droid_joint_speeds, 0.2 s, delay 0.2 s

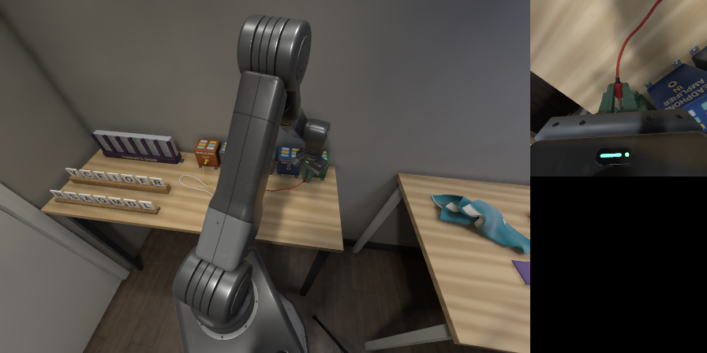R joints 50 47 87 0 45 22, 334 -428 76, 0 0 -100, 95 31 0, 12. Torso joints 462. Camera -98 -36 721, 60 -29 -75, -43 -90 0

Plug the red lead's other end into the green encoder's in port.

[0.10, 0.14, -0.21, 0.02, 0.09, -1.21, 1.00, 0.000]
